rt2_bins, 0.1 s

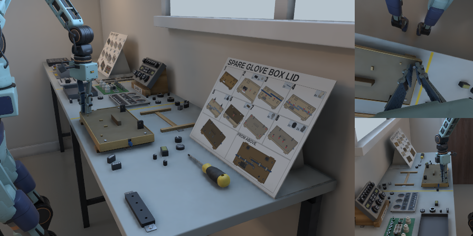R 334 45 57, -4 6 -100, -48 88 7, 13. Base. Camera 143 -1171 422, 41 85 -33, 90 -44 -1

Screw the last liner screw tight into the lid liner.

0 128 128 128 128 128 128 232 128 128 128
